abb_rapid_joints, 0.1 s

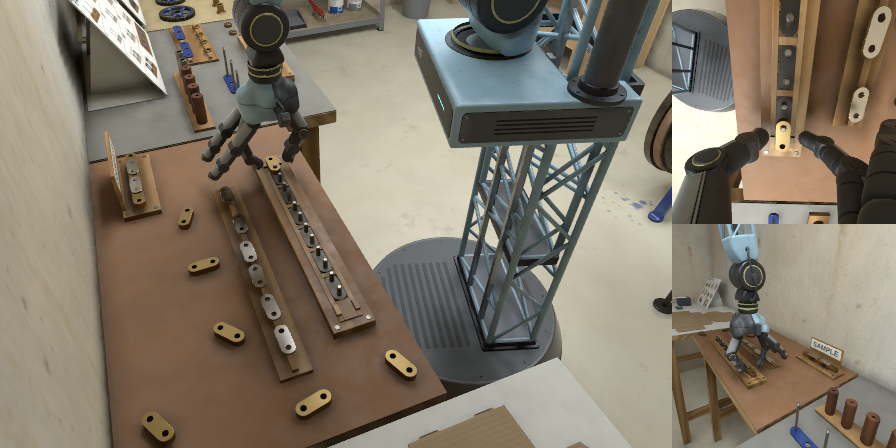R joints -9 29 0 138 -7 12 -2, 482 64 55, 2 -2 -100, 95 31 1, 39, tips 0 -33 176, 30 122 159, 0 30 178, -30 123 158. Torso joints 536. Camera 404 949 672, -4 -74 -67, -100 6 -1
MoveAbsJ [-9.2,29.0,0.2,138.4,-6.7,11.9,-2.2], vmax, fine, tool0;
g_MoveTo 39.2;
Set_thumb [0.0,-32.5,176.0];
Set_index [30.3,122.0,159.5];
Set_middle [0.0,30.0,178.2];
Set_ring [-30.3,122.8,158.4];
Set_torso [536.4];

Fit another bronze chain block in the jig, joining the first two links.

MoveAbsJ [-10.1,27.6,1.0,135.4,-6.3,16.4,-1.8], vmax, fine, tool0;
g_MoveTo 39.0;
Set_thumb [0.0,-33.0,175.9];
Set_index [30.3,124.1,158.1];
Set_middle [0.0,29.4,178.1];
Set_ring [-30.3,124.3,157.3];
